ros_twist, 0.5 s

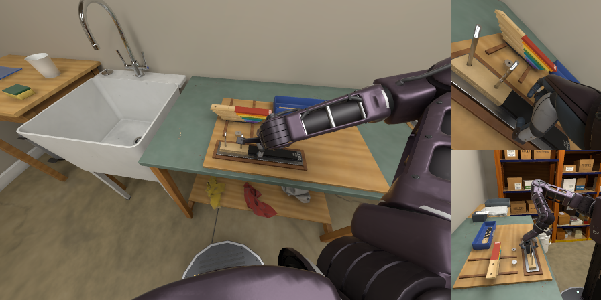R 429 -188 892, -1 1 -100, 94 -33 -1, 27, tips 12 12 91, 14 65 92, 6 37 54, -9 35 47, -19 36 43. Base. Camera 125 -16 1304, 61 -11 -79, -18 -98 0

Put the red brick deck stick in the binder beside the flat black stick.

twist: {linear: {x: 0.000, y: 0.000, z: 0.048}, angular: {x: 0.00, y: 0.00, z: 0.00}}
gripper: {position: 0.026}
thumb: {thumb_x: 0.003, thumb_y: 0.006, thumb_z: 0.000}
index: {index_x: 0.000, index_y: -0.002, index_z: 0.000}
middle: {middle_x: 0.000, middle_y: 0.000, middle_z: 0.012}
ring: {ring_x: 0.000, ring_y: -0.001, ring_z: 0.007}
little: {little_x: 0.001, little_y: -0.002, little_z: 0.005}
cmd_vel: {linear: {x: 0.000, y: 0.000}, angular: {z: 0.000}}
